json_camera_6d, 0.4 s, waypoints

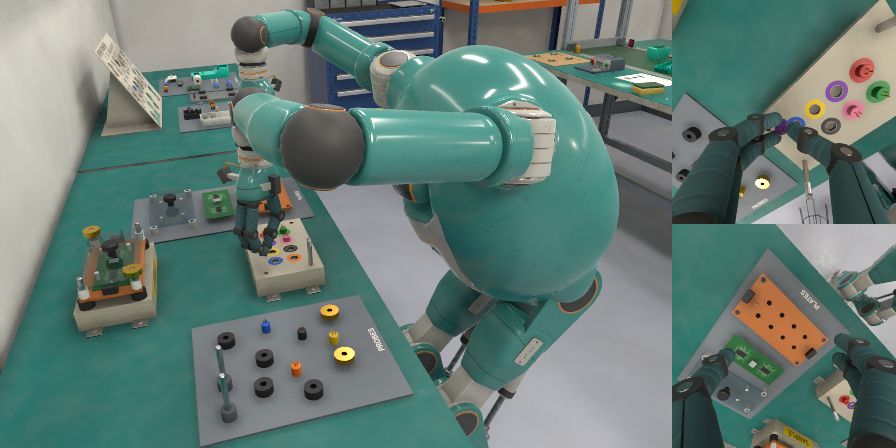R -167 -180 1235, 4 88 47, 87 20 -46, 110, tips 0 -64 146, 12 63 147, -12 63 147. L -127 35 962, 1 91 41, 54 -35 77, 4, tips 0 11 145, 12 -10 146, -12 -10 146. Base. Camera 1347, -5 -88 -46
{"right": {"position": [-0.167, -0.180, 1.235], "rotation": [0.495, -0.426, 0.757, 0.868, 0.198, -0.456], "gripper": 0.110, "thumb": [0.000, -0.064, 0.146], "index": [0.012, 0.063, 0.147], "middle": [-0.012, 0.063, 0.147]}, "left": {"position": [-0.127, 0.035, 0.962], "rotation": [-0.843, -0.211, 0.495, 0.538, -0.351, 0.766], "gripper": 0.004, "thumb": [0.000, 0.011, 0.145], "index": [0.012, -0.010, 0.146], "middle": [-0.012, -0.010, 0.146]}, "base": [0.000, 0.000, 0.000]}

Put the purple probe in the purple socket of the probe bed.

{"right": {"position": [-0.167, -0.179, 1.235], "rotation": [0.494, -0.426, 0.758, 0.868, 0.197, -0.456], "gripper": 0.110, "thumb": [0.000, -0.064, 0.146], "index": [0.012, 0.063, 0.147], "middle": [-0.012, 0.063, 0.147]}, "left": {"position": [-0.128, 0.011, 1.031], "rotation": [-0.909, -0.160, 0.386, 0.417, -0.381, 0.825], "gripper": 0.000, "thumb": [0.000, 0.008, 0.143], "index": [0.012, -0.007, 0.145], "middle": [-0.012, -0.007, 0.145]}, "base": [0.000, 0.000, 0.000]}
